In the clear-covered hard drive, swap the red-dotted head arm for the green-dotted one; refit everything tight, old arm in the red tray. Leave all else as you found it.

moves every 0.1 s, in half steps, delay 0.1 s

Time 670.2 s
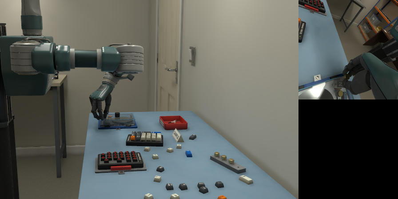C511 R450586585500600499442499419012t514533624i525558625m505562626r490542556l478542551e482521532

Rt501492500i499508500m501503499r500499503l501498506
Ri499503500r500499506l500499504
Rt501497500
R498496502500498500500r500500504l500500502
R498488500500496498500r500500502
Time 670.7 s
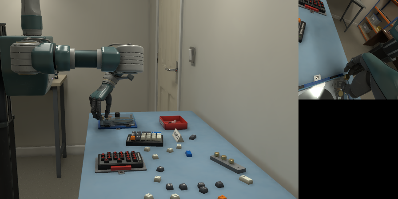C511 R450585585499600499442499418027t515524624i524566625m506566625r490540564l478540556e482521532

R500470498500488498500t500502500r500500502
R508458490502478498500t499503500r500500502l501500502e498448500
R537466463502466498500e499430477
R566482438500458500500e500432453
R584492424498456502500l500499501e499440438
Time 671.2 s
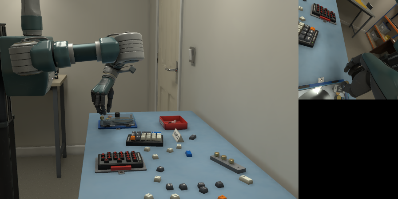C511 R458578578501600500464501407024t515527624i524566625m506566625r490540566l479540559e482508527

R589496419498456500500e494442433
R587498418500454500500e487438434
R587498418500454500500e484450429
R588498421498454500500e486470421
R588500421498454500500e485486417
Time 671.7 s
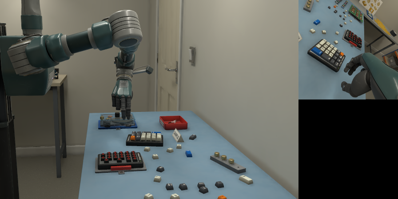C511 R481578557500600501501501400024t515527624i524566625m506566625r490540566l478539559e480495512

R588500421500454498500e481492416
R586500420500452498500
R588500421498452498500e474508411
R588500421498454498500
R590500421500454498500
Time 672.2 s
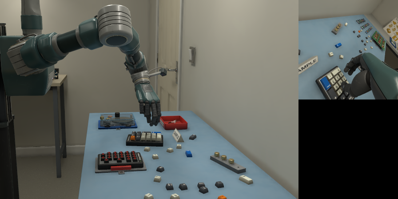C511 R508578533500600500547500412024t515527624i524566625m506566625r490540566l478539559e472494484

R590498423500454498500e461530412
R588500421500454498500e460536418
R591500419500454498500e460532428
R590498421501454496500e462538437
R590500421499454496500e468536450
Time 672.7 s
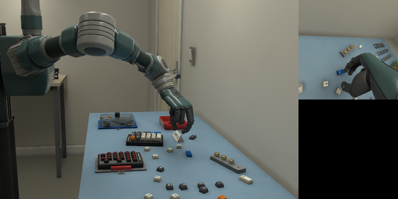C511 R532578511499600501580501440024t515527624i524566625m506566625r490540566l478539559e462502464

R591500419498454498500
R591498419500452498500
R591498419500454498500
R588502423501454496500
R573518436501456496500
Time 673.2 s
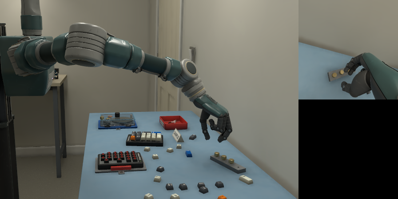C511 R554578491499600500597501475024t515527624i524566625m506566625r490540566l478539559e458507459

R553532454501462496500
R527538477500474498500
R507534495500486498500
R498518502
hold
